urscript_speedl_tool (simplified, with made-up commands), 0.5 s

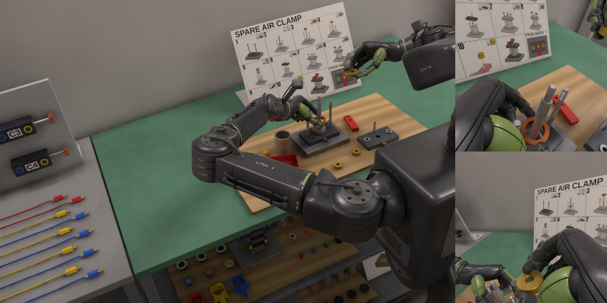R 279 686 1158, -77 51 -39, -55 -20 81, 26, tips 15 26 124, 21 62 124, 4 72 126, -12 63 121, -27 65 110. L 171 812 1116, 72 69 -2, -2 -1 -100, 21, tips 15 -22 125, 15 -72 125, 6 -44 71, -10 -41 64, -22 -40 58. Base. Camera 910, -8 63 77, 99 12 0

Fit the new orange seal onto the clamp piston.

right: speedl(in_tool([0.000, 0.000, 0.000, 0.00, 0.00, 0.00]), a=5)
right: rq_move(225)
right: set_thumb([0.000, 0.000, 0.000])
right: set_index([0.000, 0.000, 0.000])
right: set_middle([0.000, 0.000, 0.000])
right: set_ring([0.000, 0.000, 0.000])
right: set_little([0.000, 0.000, 0.000])
left: speedl(in_tool([-0.021, 0.001, 0.015, 0.00, 0.00, 0.00]), a=5)
left: rq_move(240)
left: set_thumb([0.000, 0.000, 0.000])
left: set_index([0.000, 0.000, 0.000])
left: set_middle([0.000, 0.000, 0.000])
left: set_ring([0.000, 0.000, 0.000])
left: set_little([0.000, 0.000, 0.000])
set_base([0.000, 0.000, 0.000])
